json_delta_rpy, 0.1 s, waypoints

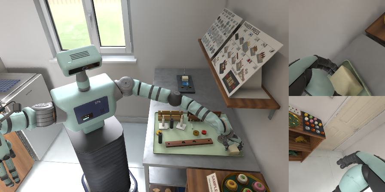R 456 -327 436, 0 0 -100, 100 0 0, 81, tips 13 -10 103, 18 89 104, 3 90 105. L 631 585 30, 0 0 -100, -52 -85 0, 57, tips 13 -4 105, 20 -75 106, 5 -73 105. Base. Camera 921 -174 874, -69 44 -57, 56 83 -4

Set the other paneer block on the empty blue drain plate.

{"right": {"position": {"x": -0.1, "y": 0.5, "z": 0.2}, "rotation": {"roll": 0.1, "pitch": -0.1, "yaw": 0.0}}, "left": {"position": {"x": 0.1, "y": 0.0, "z": 0.0}, "rotation": {"roll": -0.2, "pitch": -0.1, "yaw": -0.4}, "grip": 0.56, "thumb": {"thumb_x": -0.1, "thumb_y": -5.1, "thumb_z": -0.1}, "index": {"index_x": 0.0, "index_y": 6.4, "index_z": 0.0}, "middle": {"middle_x": 0.2, "middle_y": 4.1, "middle_z": 0.0}}}
